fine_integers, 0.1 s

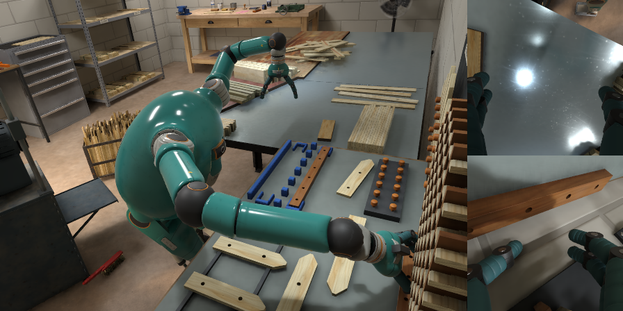R 727 -461 82, 73 34 -59, 0 87 50, 55, tips 0 -36 145, 12 36 146, -12 35 146. L 336 407 144, 0 0 -100, -100 -8 0, 126, tips 0 75 145, 12 -74 147, -12 -74 147. Base. Camera 498 -1038 691, -23 83 -50, 97 21 -9
72743,-46131,8154,2619,22557,6011,5497,0,-3645,14513,1152,3578,14628,-1152,3545,14618,33638,40661,14446,-23050,21339,0,12610,0,7514,14545,1151,-7405,14655,-1151,-7405,14655,0,0,0

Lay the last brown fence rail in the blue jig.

72615,-46314,6553,2620,22562,6013,5545,0,-3620,14500,1151,3538,14620,-1152,3534,14616,33638,40654,14449,-23051,21338,3,12610,0,7514,14544,1151,-7405,14655,-1151,-7405,14655,3,1,0
